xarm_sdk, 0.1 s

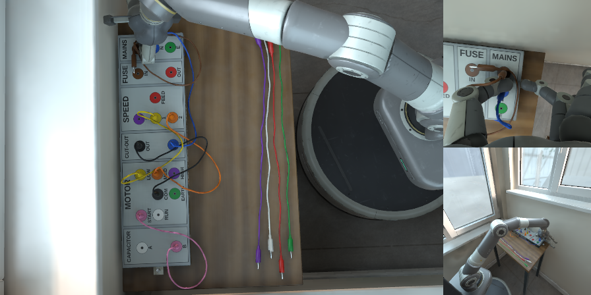R 618 -463 48, 25 -13 -96, -35 -94 4, 14, tips 0 -20 157, 30 124 157, 0 18 160, -30 125 157. Base. Camera 614 12 1373, -4 -11 -99, -90 43 -1
arm.set_servo_cartesian([617.9, -462.6, 48.2, 177.8, -15.9, -19.7])
arm.set_gripper_position(79)
arm.move_thumb(0.0, -19.7, 157.4)
arm.move_index(30.3, 124.5, 156.8)
arm.move_middle(0.0, 17.7, 159.8)
arm.move_ring(-30.3, 124.8, 157.0)
base.move(0.0, 0.0, 0.0)

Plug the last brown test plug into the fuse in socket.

arm.set_servo_cartesian([617.7, -462.7, 44.7, 177.7, -15.9, -19.7])
arm.set_gripper_position(81)
arm.move_thumb(0.0, -20.0, 157.6)
arm.move_index(30.3, 124.2, 157.0)
arm.move_middle(0.0, 17.8, 159.7)
arm.move_ring(-30.3, 124.4, 157.3)
